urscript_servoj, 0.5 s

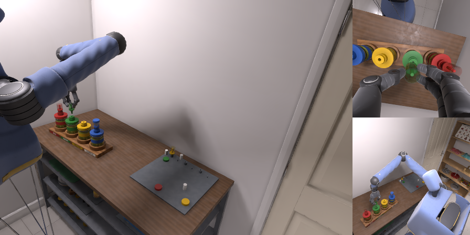R joints 109 2 -106 103 -69 15 103, 626 208 276, 0 3 -100, 2 100 3, 26, tips 0 -25 176, 15 23 178, -15 23 178. Torso joints 800. Base. Camera -345 -1066 951, 82 38 -44, 46 -88 10
servoj([1.9002, 0.0300, -1.8458, 1.8000, -1.2126, 0.2546, 1.7924])
rq_move(212)
set_thumb([0.000, -0.025, 0.176])
set_index([0.015, 0.023, 0.178])
set_middle([-0.015, 0.023, 0.178])
set_torso([0.800])
set_base([0.000, 0.000, 0.0000])

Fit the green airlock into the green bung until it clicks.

servoj([1.8809, 0.0168, -1.8513, 1.7911, -1.2040, 0.2316, 1.7963])
rq_move(237)
set_thumb([0.000, 0.004, 0.163])
set_index([0.015, -0.001, 0.169])
set_middle([-0.015, 0.001, 0.169])
set_base([0.000, 0.000, 0.0006])
